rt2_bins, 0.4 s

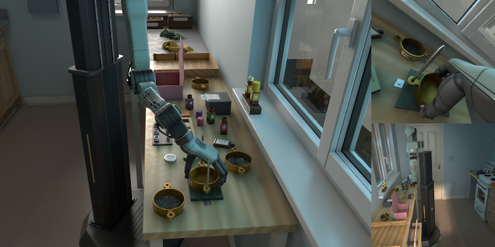R 487 -272 37, 0 -2 -100, 98 21 0, 99, tips 20 0 149, 27 119 151, 5 116 151, -16 114 146. Base. Camera 781 -1181 770, -33 81 -48, 92 38 2

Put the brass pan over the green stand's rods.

0 128 128 128 128 128 128 33 128 116 127 128 135 127 128 132 128 128 128 128 128 128 128
